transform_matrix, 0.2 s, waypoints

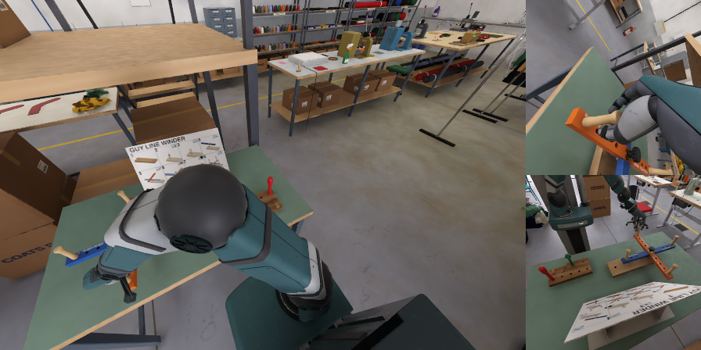R 340 487 135, 32 -1 -95, 14 99 4, 14, tips 15 26 125, 16 67 125, 6 43 73. Base. Head -25 47. Camera 12 139 753, 62 -30 -73, -43 -90 0
matrix: -0.939 0.141 0.315 0.340 0.147 0.989 -0.006 0.487 -0.313 0.041 -0.949 0.135; gripper: 0.014; thumb: 0.015 0.026 0.125; index: 0.016 0.067 0.125; middle: 0.006 0.043 0.073
base: 0.000 0.000 0.000
head: -0.445 0.815

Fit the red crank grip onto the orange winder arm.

matrix: -0.939 0.139 0.314 0.339 0.145 0.989 -0.004 0.487 -0.311 0.042 -0.950 0.136; index: 0.015 0.068 0.125; middle: 0.006 0.043 0.074
head: -0.442 0.815
